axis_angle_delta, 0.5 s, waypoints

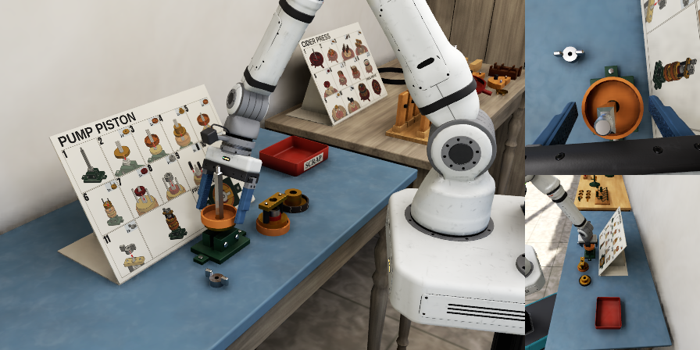R 508 23 88, 19 38 -91, 90 -44 0, 90. Base. Camera 260 999 647, 15 -89 -43, -99 -17 0

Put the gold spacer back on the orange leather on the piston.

position: -3.1 -5.2 2.4; gripper: 5.6
base: 0.0 0.0 0.0
